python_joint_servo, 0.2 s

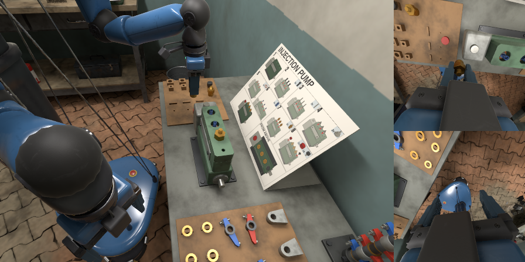R joints 30 -8 121 0 -113 0, 333 -360 182, 0 0 -100, -50 -87 0, 94. L joints -19 6 106 0 -111 30, 441 89 181, 0 0 -100, 18 -98 0, 27. Torso joints 795. Base. Camera 476 -474 590, -2 67 -74, 100 7 3
right.servo_j([0.520, -0.145, 2.117, 0.001, -1.973, 0.004])
right.gripper.move(0.094)
left.servo_j([-0.339, 0.099, 1.848, -0.003, -1.946, 0.516])
left.gripper.move(0.027)
torso.move(0.795)
base.move(0.000, 0.000, 0.000)

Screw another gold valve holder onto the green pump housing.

left.servo_j([-0.370, 0.142, 1.826, 0.003, -1.960, 0.707])
left.gripper.move(0.019)
